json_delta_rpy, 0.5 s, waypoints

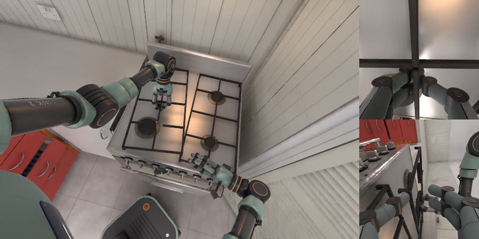R 422 58 112, -28 95 -16, -1 17 99, 28, tips 0 -23 146, 12 21 147, -12 22 147. L 509 354 51, -24 -17 -95, 62 -78 -2, 0, tips 0 1 143, 12 -1 145, -12 -2 146. Camera 238 7 725, 38 31 -87, 73 -68 7

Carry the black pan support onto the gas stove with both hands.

{"right": {"position": {"x": -0.1, "y": -3.3, "z": 2.2}, "grip": 0.23, "thumb": {"thumb_x": 0.0, "thumb_y": -0.4, "thumb_z": 0.1}, "index": {"index_x": 0.0, "index_y": 0.3, "index_z": 0.1}, "middle": {"middle_x": 0.0, "middle_y": 0.5, "middle_z": 0.0}}, "left": {"position": {"x": -11.2, "y": 31.2, "z": -10.6}, "rotation": {"roll": 1.7, "pitch": -2.0, "yaw": -6.1}, "thumb": {"thumb_x": 0.0, "thumb_y": -21.4, "thumb_z": -14.3}, "index": {"index_x": 0.0, "index_y": 15.8, "index_z": -9.2}, "middle": {"middle_x": 0.0, "middle_y": 17.8, "middle_z": -10.5}}}
